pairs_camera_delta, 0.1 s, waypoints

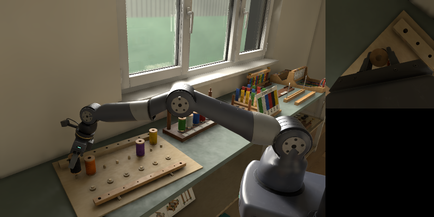R -355 210 953, -43 85 30, -11 -38 92, 41. Base. Camera 649, 1 -92 -38

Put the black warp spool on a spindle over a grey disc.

position x=+16 y=-84 z=-21 rotation rx=+0.0 ry=+5.7 rz=+2.3 grip=-10 | base forward=+0 left=+0 turn_left=+0.0
